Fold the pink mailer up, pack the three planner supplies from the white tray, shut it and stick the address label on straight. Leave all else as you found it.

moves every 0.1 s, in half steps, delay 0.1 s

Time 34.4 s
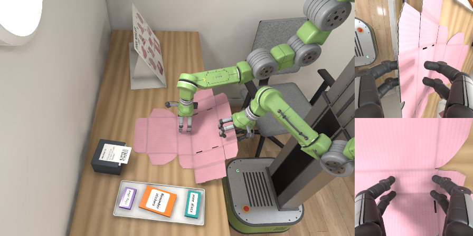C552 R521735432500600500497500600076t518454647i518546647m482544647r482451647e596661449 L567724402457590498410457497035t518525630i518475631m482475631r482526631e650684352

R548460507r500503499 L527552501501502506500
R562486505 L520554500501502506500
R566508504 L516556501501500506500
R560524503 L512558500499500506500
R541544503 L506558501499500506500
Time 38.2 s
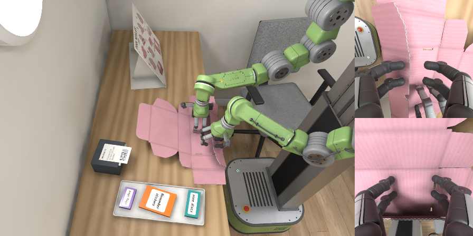C552 R538741433499600500498500600076t518454647i518545647m482546646r482454646e611667452 L549736401470595500405470498033t518525630i518477628m482475628r482526631e634685364

L502502502498498502500i500501503
L527486501499500508500m500503502
Rm500501501 L549478501500500512500i500499503m500502503
L565484502498500513500
R509506506i500499501r500498502 L569494502500500510500i500498501m500499502
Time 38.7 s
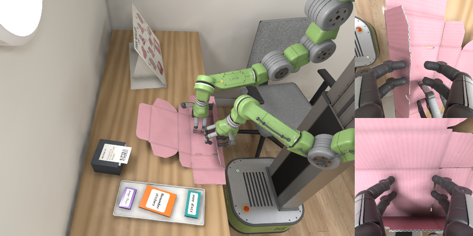C552 R538741433500600500498500600076t518454647i518545646m482546646r482453646e611667452 L554733401465594500406465498032t518525630i518477631m482478630r482526631e640686361

R510464512 L564496503i500498500
R510436533i500501500m500502501 L551482503i500498499m500498499
R510442565500502502500m500499500r500502500 L535454502m500497499
R514470585500520500500m500499500r500503499e522484522 L502442498500500498500t500504500i500496499m500494499r500503500e502494498
R512490577500554500500i500501500 L454450492499500492500t500506501i500494500m500493500r500505500
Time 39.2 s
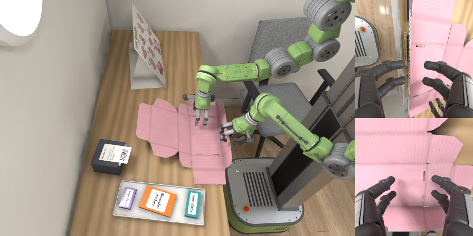C552 R539732440500600500498500600075t518454647i518545647m482547647r482451648e615664455 L568727401461592500408461498035t518525630i518475631m482476631r482526631e650684352

R508500566500582500500 L416468485497498486500i500495500
R505504560502592498500 L399486480499498486500t500502500m500497500
R503502558502592498500 L398496474500500488500
R505500558500592500500 L399500472500500488500
R510502557500592500500 L401498471500500488500
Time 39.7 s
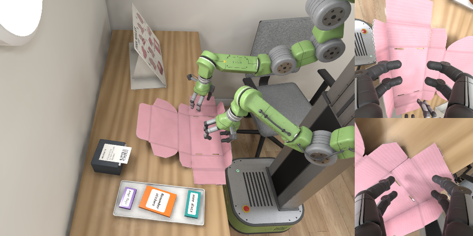C552 R541731459500600500562500578076t518454647i518546647m482546647r482454647e618665459 L548720397470596499404470497045t518531631i518469631m482469631r482530631e633682364

R510502557502592500500 L401498471500500490500
R507518550502584500500 L401498471500500490500
R505544536502566500500 L399500472500500490500
R504556520502544500500 L400500474500500490500
R501544508500520500500 L400500474500500490500
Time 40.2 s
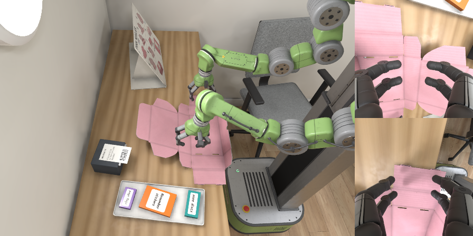C552 R543736472500600500599500512076t518454647i518546647m482546647r482454647e619669461 L521720390482598500402482497045t518531630i518469631m482469631r482531631e605674370

R502528502 L399500472500500490500
R504522499m500499500 L399500472500500490500
R506526499r500499500 L419500478501500492500
R508528499m500497500 L458500491
hold
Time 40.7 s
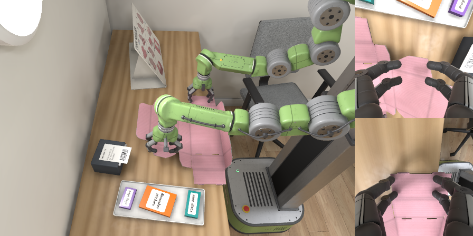C552 R542741473500600500600500502078t518454647i518547646m482549646r482455646e618671462 L495719382494600500400494498045t518531630i518469631m482469631r482531631e575654370

Rm500495501r500497501 L501502504
Ri500497501
Ri500497502m500494502
R508526499r500497502
L501502504
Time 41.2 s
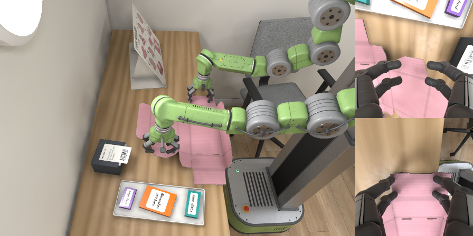C552 R542742473500600500600500502078t518454647i518547646m482548646r482455646e617671462 L494720382493600500400493498045t518531630i518469631m482469631r482531631e574653370

Rm500493501
Rr500496502
Ri500496502m500492501
Ri500496501r500495501
Rm500491501 L498502500
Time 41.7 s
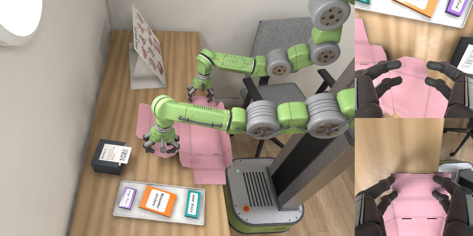C552 R542741473500600500600500502078t518454647i518547646m482548647r482455647e617671462 L494720382493600500400493498045t518531630i518469631m482469631r482531631e574654371

Ri500496501 L494512489
Rr500495501 L490524477
Rm500491500 L487534474500502500500
L485538476
Rm500490500r500495501 L483540487498504500500
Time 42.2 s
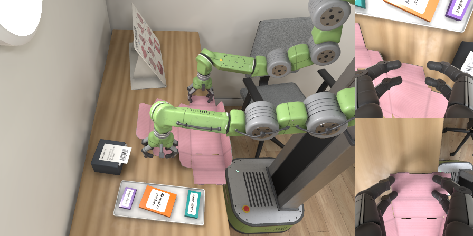C552 R542741473500600500600500502077t518454647i518546647m482547647r482455647e617671462 L493725378493600500400493498045t518531630i518469631m482469631r482531631e571652368

L481540495
L486526501
Rr500494501 L494510503
Rm500493501 L507504515
L520504529
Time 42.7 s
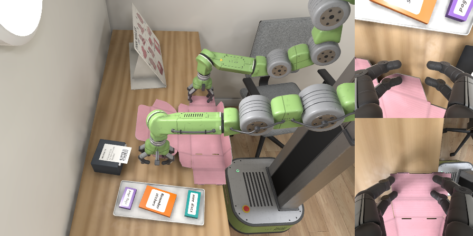C552 R542741473500600500600500502077t518454647i518547646m482545646r482455647e618671462 L490732376493600500400493500045t518531630i518469631m482469631r482531631e567646368

Rm500494501 L525506536
L527502536
Ri500496501r500493500 L533474522
L543440511
Rm500495500 L554426504
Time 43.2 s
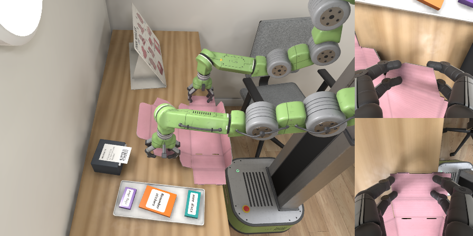C552 R542741473500600500600500502077t518453647i518547647m482545647r482455647e617671462 L498728384492600500400492500045t518531630i518469631m482469631r482531631e580660371

L559428501
L565436502
Rm500496501 L571444501499502496500
Rr500493501 L575454497497518496500
Rm500497501 L574464493495540495500r500499499
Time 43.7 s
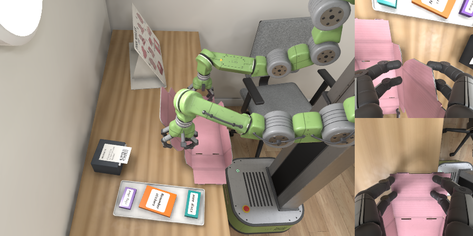C552 R542741473500600500600500502077t518453647i518546646m482544646r482454646e617671462 L514712384492600500400492500045t518531631i518469631m482469631r482531631e592665370

L567476488490564492500
Rm500498501 L560484485488582490500
L554494486488592490500
L551502491490592490500
Rm500499501 L550510497490592488500r500497498
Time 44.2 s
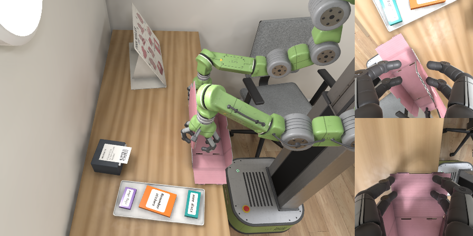C552 R542741473500600500600500503077t518453647i518546646m482544646r482454646e617671462 L533705380495600496424499565045t518531630i518469631m482469631r482533631e609664367

L547518502490592488500
L546528506492594487500r500497499
Rm500500501 L541536511494590487500
Ri500496502 L520552523496558491500r500498500
L498566535503522495500
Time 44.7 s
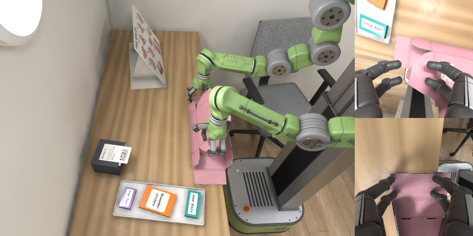C552 R542741473500600500600500503077t518453647i518546646m482544646r482454646e617671462 L545710380499600491490509599045t518531630i518469631m482469631r482530630e618663367

Rm500501501r500493501 L481570542506504499500r500500501
Rm500502501 L474566547508500501500r500501501
L479542532r500502502
Ri500496501 L490516514r500503502
Rm500502501
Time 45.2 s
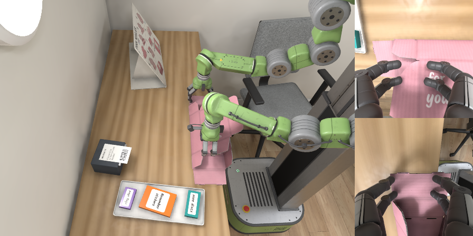C552 R542741473500600500600500503077t518453647i518546647m482545647r482455647e617671462 L542726390501600494501506600045t518531630i518469631m482469631r482528629e614669369

Lr500503501
Rm500502500r500491500 L498502502r500503501
Rm500503500 L497506505r500503501
L484522523502500500500r500503501
L467542543504500499500
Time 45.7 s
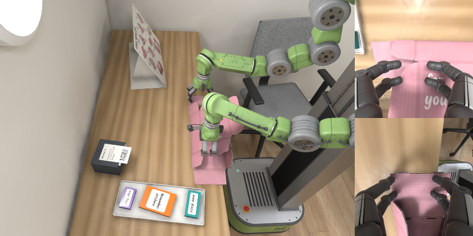C552 R542741473500600500600500503077t518453647i518546647m482544647r482454647e617671462 L542726390500600495500505600045t518531630i518469631m482469631r482530630e614669369

Ri500496501m500504500 L456552549506500501500r500503501
L455556545508500501500
Rm500505500 L477546531
Ri500496501 L502534512r500504503
L513522502
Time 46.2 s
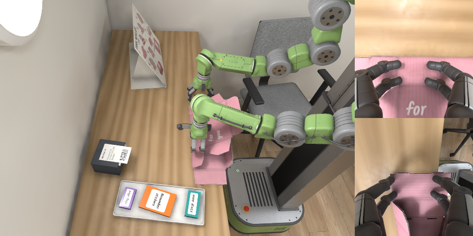C552 R542741473500600500600500503077t518453647i518547646m482545646r482454646e617671462 L533737401501600500500500600045t518531630i518469631m482469630r482530629e604670374

Lr500505504
Rm500504501 L508516501
Lr500506504
Rm500504501 L494504499r500506505
L480492500m500499501r500507505
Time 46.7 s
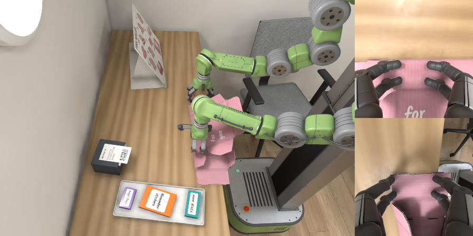C552 R542741473500600500600500503077t518453647i518546646m482546646r482453646e617671462 L534738401500600501500499600045t518531630i518469631m482469630r482529629e605671374

L466486502
L461484497
Rr500493501 L466490468m500501500
Ri500495501 L473496432r500500499
Rm500504501r500493501 L480500414r500498499
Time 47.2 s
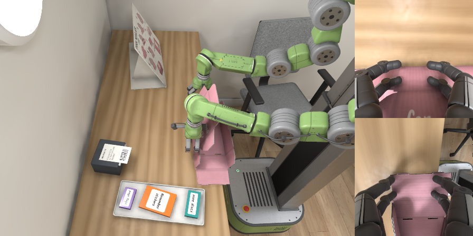C552 R542741473500600500600500503077t518454647i518547646m482546646r482453646e617671462 L526735398501600500500500600045t518531630i518469631m482469631r482536634e599667374

Rr500493501 L483500410r500497498
L486500411r500496498
Rr500494501 L488500411
L488500411r500497499
Rr500494500 L486502415500494500500t500496500i500502500m500502500
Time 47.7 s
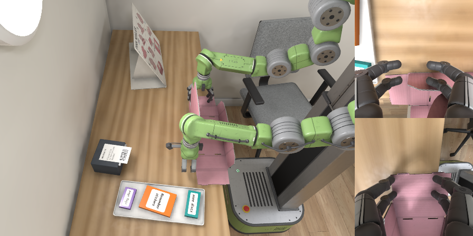C552 R542741473500600500600500503077t518454647i518547646m482546647r482453647e617671462 L522735374500600501500499600045t518530630i518469631m482469631r482533631e598667365

Ri500494501 L496508444502460500500t500495500i500505500m500505500r500495500
L510516478506420499500t500495500m500505500r500495500
L518522497508400497500i500504500r500495500
L517522505507396495500t500497499i500506498m500506498r500494498
L518522511507394493500t500501500i500501500m500501500r500498500
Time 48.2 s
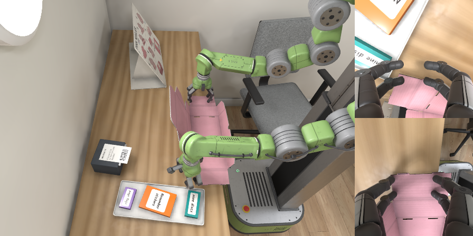C552 R542741473500600500600500503077t518454647i518547646m482546647r482453646e617671462 L523738362500600505453496588035t518525630i518474631m482474631r482527631e599670360

Rr500495501 L517522515509394492500t500499499i500505498m500505498r500494498
L516522519508396490500t500501501i500498501m500498501r500501501
L512520522508400488500
Ri500493501 L507514517506434491500
hold
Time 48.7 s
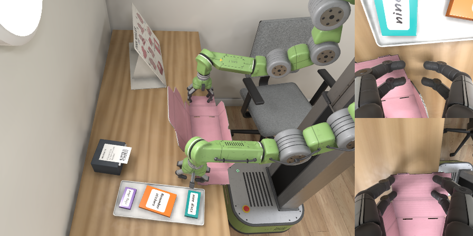C552 R542741473500600500600500503077t518454647i518547647m482546647r482453647e617671462 L528743366500599513401498511033t518525630i518476630m482476630r482524630e604675359

L498500502500496500500
hold
hold
L510500510500500500500
Rr500496501 L522500518500496500500
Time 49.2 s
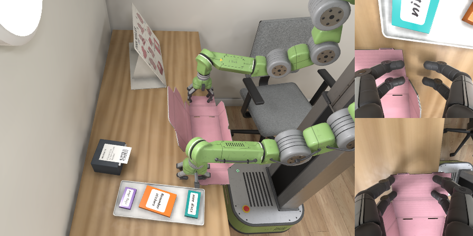C552 R542741473500600500600500503077t518454647i518547647m482546647r482453647e617671462 L528744366500599514400500500034t518525631i518475631m482475631r482525631e605676359

L522502531
L517502538500496498500
L538496530
Ri500492501r500496500 L565492521
L566486529496500501500
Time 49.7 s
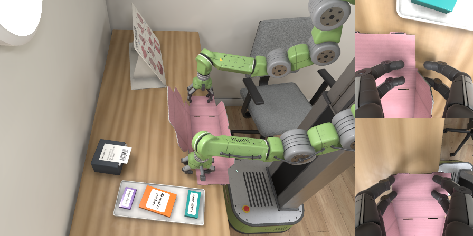C552 R542741473500600500600500503078t518454647i518547647m482546647r482454647e617671462 L535743373499599514400500497034t518525631i518475631m482475631r482525631e612678361

L551482544492500499500
L529486560491500498500r500498499
L514494565491500498500
Rr500497501 L508510553491500498500r500497499
L507524537491502498500
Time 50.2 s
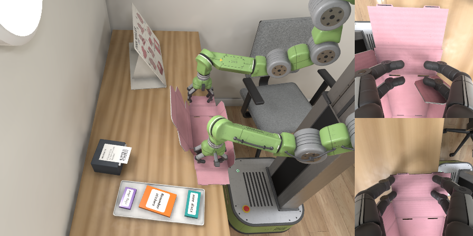C552 R542741473500600500600500503077t518454647i518546647m482546647r482453646e617671462 L546739385499600507400499496034t518525631i518475631m482475631r482526631e622680364

Rr500498501 L503528526r500498499
Rm500505500 L498520521
L498514513
Ri500492500 L499506504
L504502489r500501501
